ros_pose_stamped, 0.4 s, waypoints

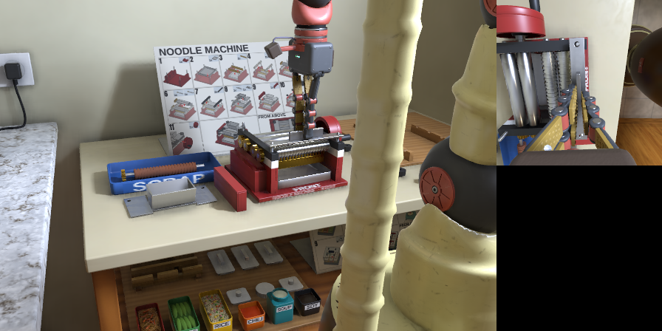R 459 22 140, -1 0 -100, -100 -8 1, 5. Camera -359 430 432, 87 -30 -38, -32 -95 0
pose: {position: {x: 0.4593, y: 0.0222, z: 0.1399}, orientation: {x: 0.736, y: -0.677, z: -0.004, w: 0.004}}
gripper: {position: 0.0050}

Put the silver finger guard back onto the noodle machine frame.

pose: {position: {x: 0.4596, y: 0.0224, z: 0.1315}, orientation: {x: 0.736, y: -0.677, z: -0.002, w: 0.006}}
gripper: {position: 0.0000}
